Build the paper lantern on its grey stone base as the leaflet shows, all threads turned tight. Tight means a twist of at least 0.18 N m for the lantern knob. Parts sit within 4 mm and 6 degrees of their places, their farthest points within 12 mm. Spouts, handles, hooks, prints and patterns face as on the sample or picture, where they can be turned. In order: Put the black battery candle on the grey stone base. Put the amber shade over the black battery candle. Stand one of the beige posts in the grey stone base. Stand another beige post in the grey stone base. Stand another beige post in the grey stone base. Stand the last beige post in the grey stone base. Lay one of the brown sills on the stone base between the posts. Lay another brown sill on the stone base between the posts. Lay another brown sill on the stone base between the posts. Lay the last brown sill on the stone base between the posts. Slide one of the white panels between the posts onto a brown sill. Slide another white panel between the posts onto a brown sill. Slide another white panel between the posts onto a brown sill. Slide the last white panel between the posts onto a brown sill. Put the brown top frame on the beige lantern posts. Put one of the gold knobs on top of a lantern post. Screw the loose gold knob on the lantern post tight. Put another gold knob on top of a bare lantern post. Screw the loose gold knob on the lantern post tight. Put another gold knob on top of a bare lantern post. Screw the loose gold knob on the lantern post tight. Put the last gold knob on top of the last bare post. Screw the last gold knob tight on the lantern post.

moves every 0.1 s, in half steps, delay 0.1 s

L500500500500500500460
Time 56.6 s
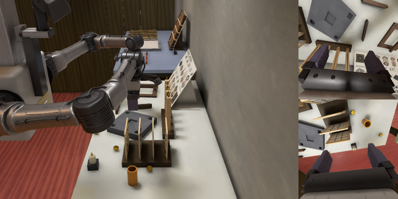C527 R485639505500600500498500400094e461604428 L481650611500600500502500600094e413616654

R494498492 L500500500500500500460
R482494478 L500500500500500500460
R468488458500498500500
R453482439500496500500 L500500500500500500463
R442478427500496500500
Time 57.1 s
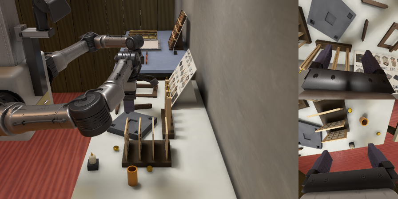C527 R480637499501600500499500400094e460603423 L481650611500600500502500600075e413616654

R436476419500496500500
R433476416499496501500
R431476415499496501500
R431476415500494503500
R431476415e434490417
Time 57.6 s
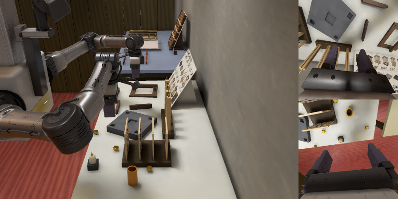C527 R463631478501600500503500400094e449602402 L481650611500600500502500600051e413616654

R433476416499496501500e432492423
R434474417500496500500e428500425
R442478427500496500500e431504433
R451482438499496501500
R463486454 L500500500
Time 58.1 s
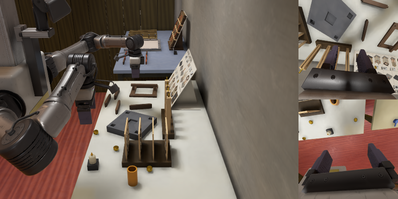C527 R447625458501600501507500400094e432601382 L481650611500600500502500600051e413616654

R476490470
R488494484
hold
hold
hold
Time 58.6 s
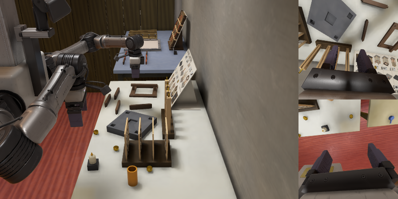C527 R442623452500600500508500400094e424602376 L481650611500600500502500600051e413616654

R500496500 L500496500
R500484500e499484499 L500484500e500484500
R500468500e500468500 L500468500e500468500
R501454501e500456500 L500452500e500456500
R501454501e500458500 L500452500e501458499
R500460500e500464500 L500460500e501464499
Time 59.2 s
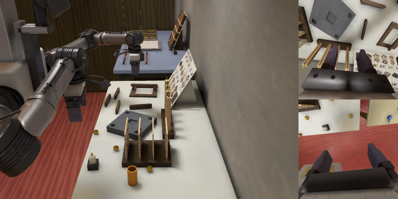C527 R442617452500600500508500400094e425596377 L481644611500600500502500600051e413610654

R499466499e500468500 L500468500e500468500
R500468500e501468499 L500468500e500468500
R500462500e500462500 L500462500e500462500
R500462500e499462499 L500462500e500462500
R500464500e499464499 L500464500e500464500
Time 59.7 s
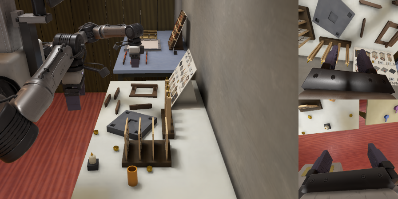C527 R442607452500600500508500400094e425587377 L481634611500600500502500600051e413601654

R500468500e500466500 L500468500e500466500
R500466500e501466499 L500466500e500466500
R500474500e500468497 L500474500e499464501
R500486500e498480496 L500486500e500476503
hold
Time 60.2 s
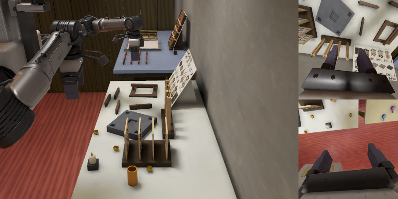C527 R442599452500600500508500400094e425578377 L481626611500600500502500600051e413592654

hold
hold
hold
L495510485
L485522465
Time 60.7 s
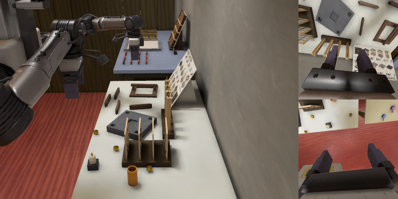C527 R442599452500600500508500400094e425577376 L481625611500600500502500600051e413591654

L475536440
L467546423
L461558406
L457564398
L456568393e550514475
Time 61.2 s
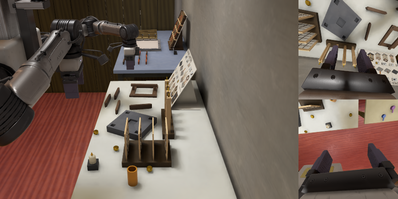C527 R442598452500600500508500400094e425577376 L475635595500600500502500600051e417593653

L456568391e559512464
L456568391
L454566392
L454562392
L456568391
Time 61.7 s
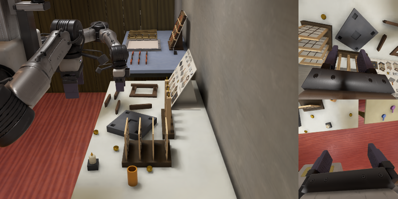C527 R442598452500600500508500400094e425577377 L463653567500600501502499600051e433598642

L456568391
L454568392
L454566392
L454568392e557560388
L456568391e549558385
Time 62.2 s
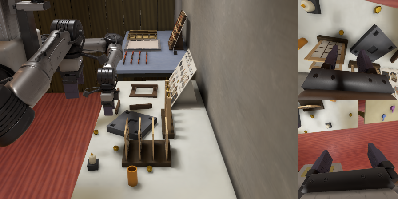C527 R442598452500600500508500400094e425577377 L451670539500600500502500600051e453611619

L457566392
L457564398
L459558405
L466550421
L474540436
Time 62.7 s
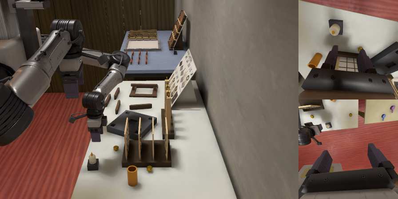C527 R442599452500600500508500400094e425577376 L440687512500600500502500600051e461628589

L482526457e499522451
L489516474e500510467
L495508488
hold
hold
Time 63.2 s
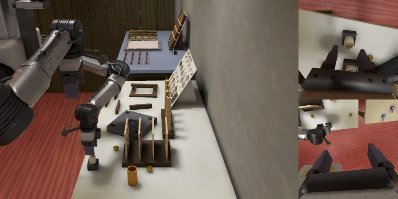C527 R442598452500600500508500400094e425577376 L436694501500600500502500600051e461634577

hold
L501514501
L500530503
L497542503
L497546503
L497548503
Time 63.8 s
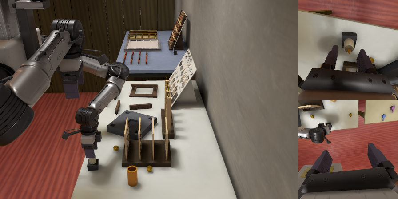C527 R442598452500600500508500400094e425577376 L436699501500600500502500600051e460636578

L500546503
L500536503
L499524501
L500510500
hold
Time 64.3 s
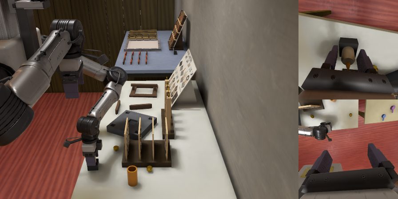C527 R442598452500600500508500400094e425577376 L435709502500600500502500600051e457642578

hold
L500500500
L500500500500500500469
hold
hold
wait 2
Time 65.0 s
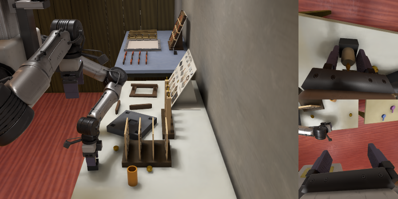C527 R442598452500600500508500400094e425577376 L435710502500600500502500600042e457642578

hold
hold
hold
L500496500e504492498
L500482503e508484500
L503464505500502500500
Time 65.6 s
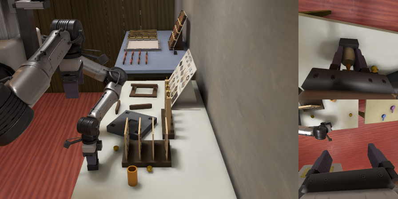C527 R442598452500600500508500400094e425577376 L435709502500600500502500600029e457642578

L510446519500504500500
L518434537500508500500
L531442565500512500500
L542458585500516500500e502442591
L550472603500520500500e492438608
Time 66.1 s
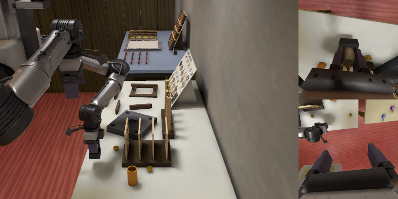C527 R442598452500600500508500400094e425577376 L439696509500600500507500600029e460632587

L553476612500522500500
L555478616501522501500
L555478616501522501500
L555478616500522500500
L558480616500522500500e447446592
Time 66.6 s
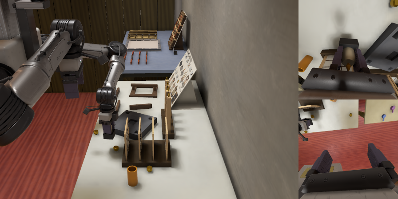C527 R442598452500600500508500400094e425577376 L452690538500600500526500597029e454618615

L558482616501524499500
L556484614501524499500
L553488615500522500500
L550494609501520501500
L545510591503518500500e462484536
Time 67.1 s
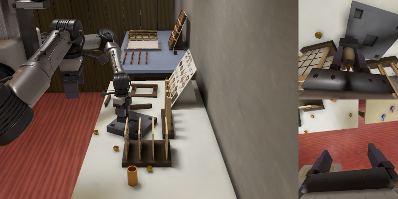C527 R442598452500600500508500400094e425577376 L467685568500600499545501589029e438607637

L537528570501516499500
L524546545500510500500
L513554528500506500500
L505548512
L502532504
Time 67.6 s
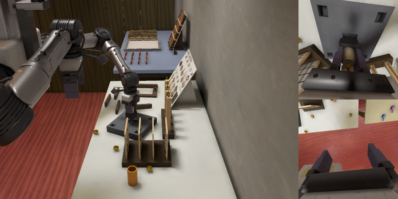C527 R442598452500600500508500400094e425577376 L475693584499600500555500584029e433608642

L500516500
hold
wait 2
L500500500
L501504499501500501500
L501506499
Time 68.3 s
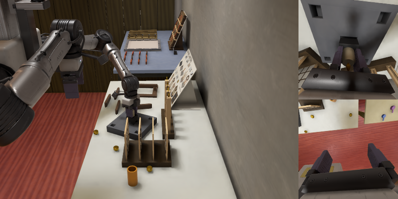C527 R442598452500600500508500400094e425577376 L475698585500600500555500584029e433610641

L501506499
L500506500500500503500
L499510501
L500510500
L500512500
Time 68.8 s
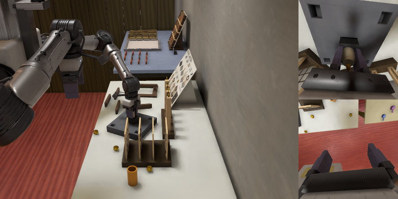C527 R442598452500600500508500400094e425577376 L475700585498600501555500583029e434611640

L500510500
L500510500
L500510500
L500512500
L500508500
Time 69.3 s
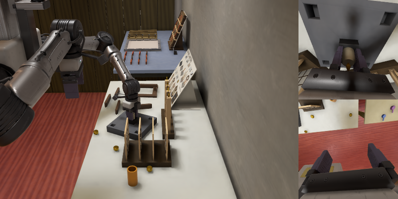C527 R442598452500600500508500400094e425577376 L475702585498600501555500584029e435612640

L500506500
L500506500500500500500
L500500500
hold
hold
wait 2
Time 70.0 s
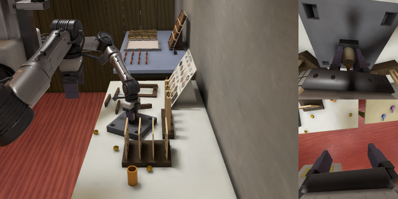C527 R442598452500600500508500400094e425577376 L475703585498600501555500584029e435612639

hold
L500500500500500500529
hold
hold
hold
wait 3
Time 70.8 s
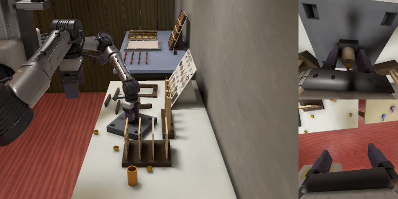C527 R442598452500600500508500400094e425577376 L475703585498600501555500584053e435612639

hold
hold
L500484500
L500464500
L501436499
L500414497
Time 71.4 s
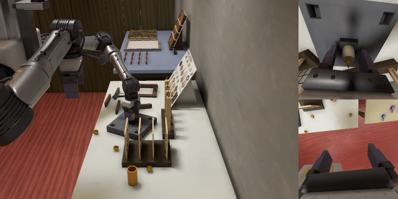C527 R442598452500600500508500400094e425577376 L475700585498600501555500583058e434611640

L502404483
L504408463e510460495
L505426432e537468471
L506446403500498500500e557480451
L506466382e573492431
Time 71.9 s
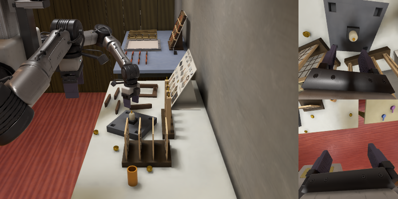C527 R442598452500600500508500400094e425576376 L476677577499600501555500584058e435601641

L507472372499498499500e577492416
L509482366e578496404
L509490366e572506398
L507496366500498500500e566510390
L505500365e559508386
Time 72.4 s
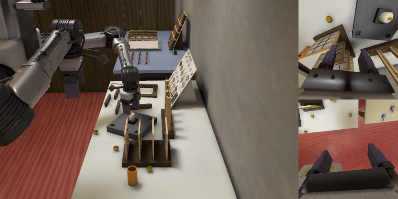C527 R442598452500600500508500400094e425577377 L478671545499600501554500584058e454600619

L508500365e550510381
L509500366499500499500e541510379
L508500368499498499500e531510378
L507506372e523516375
L506516382e512522387
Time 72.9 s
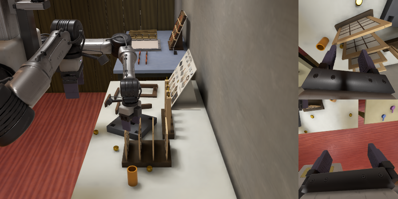C527 R442599452500600500508500400094e425577376 L480671510499600501553500585058e466603587

L507538396e503534401
L505564413499498499500e496544408
L504582426
L504582442
L503568452
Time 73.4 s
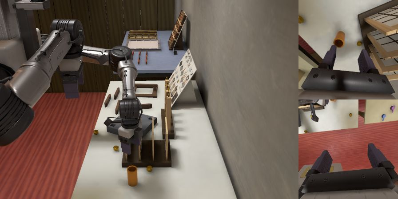C527 R442598452500600500508500400094e425577376 L481683484500600500551500586058e467612561

L504550469
L503534479
L502516491
hold
L501500501
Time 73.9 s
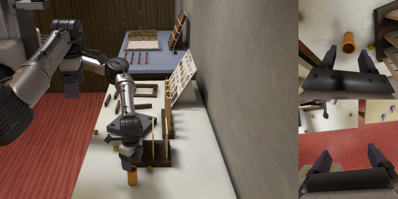C527 R442598452500600500508500400094e425577376 L482694476500600500551500586058e464621551

hold
hold
L500510500
L500522500
L499532501
L499538501
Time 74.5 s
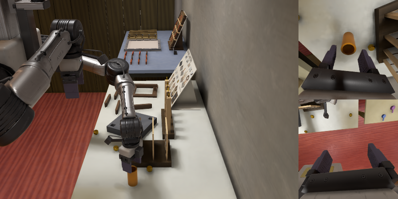C527 R442598452500600500508500400094e425577376 L482696476500600500551500586058e463622550

L499540501
L501536501
L501528501
L500520500
Le499500499
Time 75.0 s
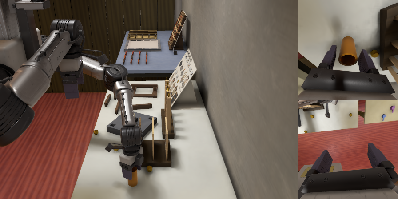C527 R442598452500600500508500400094e425577376 L482705476500600500551500586058e461628549

hold
hold
hold
L500500500500500500473
hold
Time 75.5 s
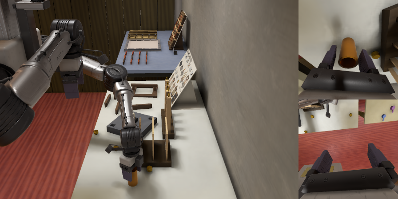C527 R442598452500600500508500400094e425577376 L482707476500600500551500586058e461628549

hold
hold
hold
hold
L500498500
L500492500
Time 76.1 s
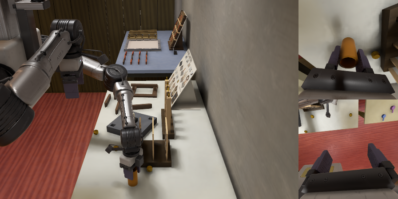C527 R442598452500600500508500400094e425577376 L482707476500600500551500586041e461628548

L500486500
hold
L501496501
hold
hold
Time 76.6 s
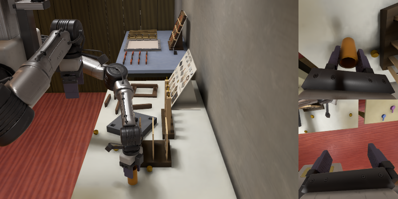C527 R442598452500600500508500400094e425577376 L482705476500600500551500586041e462627549

R500498500 L500498500
R500490500e500490500 L500490500e500486500
R500478500e500476500 L500476500e501474499
R500464500e500464500 L501462499e500462500
R500454500e500456500 L500454500e501456501
R500446500e501452501 L500446500e503450503
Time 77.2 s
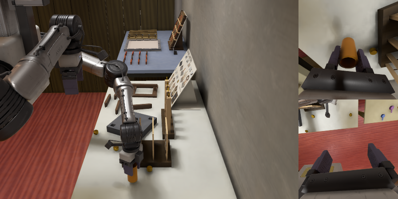C527 R442594452500600500508500400094e425573376 L482700476500600500551500586041e462622549

R500450500e501454501 L500450500e501454501
R500456500e500456500 L500456500e500458500
R500458500e500458500 L500460500e500458500
R500458500e500458500 L500458500e500458500
R500456500e500458500 L500456500e500456500
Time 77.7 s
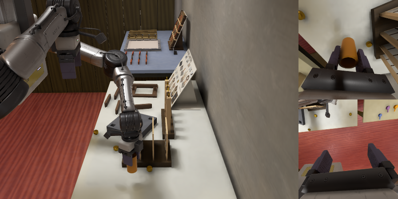C527 R442582452500600500508500400094e425561377 L482688476500600500551500586041e462611549

R500456500e500456500 L500456500e500456500
R500458500e500458500 L500460500e500458500
R500460500e500460500 L500460500e500460500
R500464500e500462500 L500462500e500462500
R500464500e500462500 L500462500e500462500
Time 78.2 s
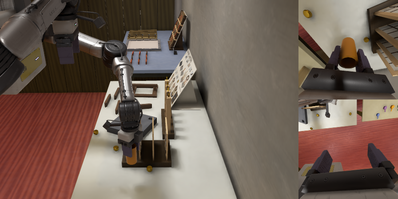C527 R442570452500600500508500400094e425550377 L482677476500600500551500586041e462600549

R500462500e500462500 L500462500e500462500
R500462500e500462500 L499462499e500462500
R500470500e500466497 L500470500e499466499
R500484500e500476497 L500484500e497478497
hold
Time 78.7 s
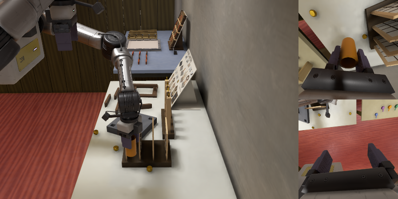C527 R442561452500600500508500400094e425540377 L482667476500600500551500586041e462590549

hold
hold
hold
L500496503
L498492520500494500500
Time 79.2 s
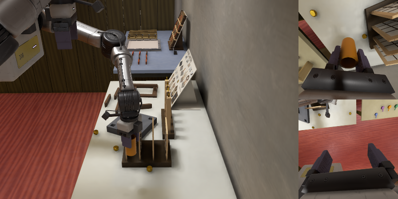C527 R442561452500600500508500400094e425539376 L482667476500600500551500586041e462589549

L498484541500486500500
L497474572500476500500
L495468595500468500500
L494470618500460500500e513468621
L493478631500456500500e503470629
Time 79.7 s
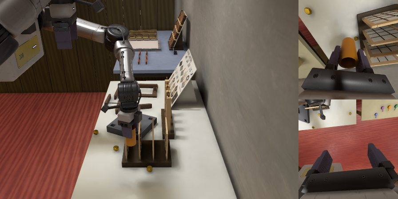C527 R442561452500600500508500400094e425539376 L481662490501600500538500593041e465585564

L492488638501452501500e491478634
L490498641501452501500e479486631
L490500641501452501500e469490628
L492500641500454500500e459488627
L494502639500454500500e452488620
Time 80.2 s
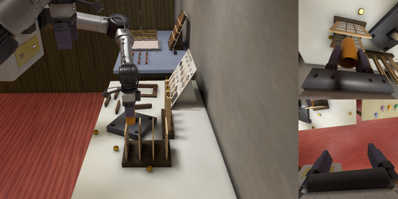C527 R442561452500600500508500400094e425539376 L479659525501600500497500600041e462580597

L494504639500452500500e443488615
L491510639501452501500e435492608
L489516638501454501500e431494599
L491522634500456500500e429496589
L494524624500458500500e431500575
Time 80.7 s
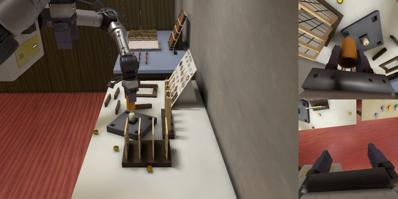C527 R442561452500600500508500400094e425539376 L476661561500600500456500590041e446578627

L494542602500464500500e446508551
L496560574500474500500
L497574543500486500500
L498574520500494500500
L500558506
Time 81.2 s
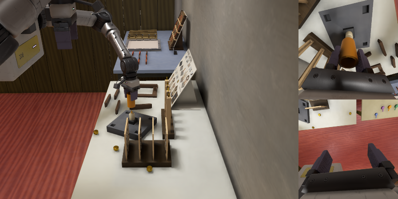C527 R442561452500600500508500400094e425539376 L475674584500600500433500574041e435581638

L500536500
L500516500
hold
hold
hold
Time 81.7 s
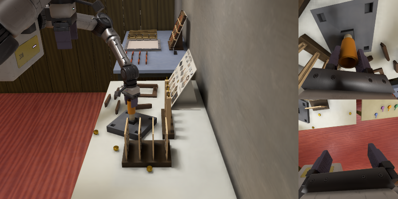C527 R442561452500600500508500400094e425539376 L475682585500600500432500574041e435586636

hold
L500500500
L501502499
L501506499
L501510499
L500512500
L500512500
L500512503
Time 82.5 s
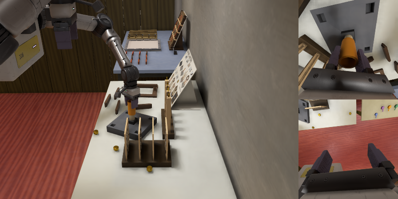C527 R442561452500600500508500400094e425539376 L475684585500600500433500574041e436587635

L501510501
L500510500
L500510500
L500512500e505502494
L500512500
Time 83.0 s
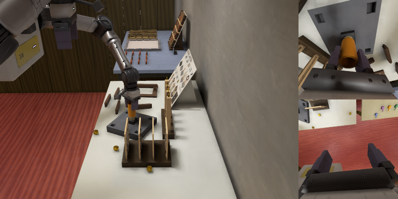C527 R442561452500600500508500400094e425539376 L475687585500600500433500574041e436589634

L500512500
L500512500
L500512500
L500510500
L500510500
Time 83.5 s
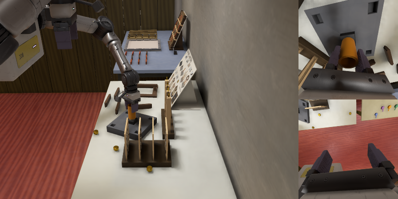C527 R442561452500600500508500400094e425539376 L475690585500600500433500574041e437590633

L500512500
L500510500
L500506500
L500500500
hold
hold
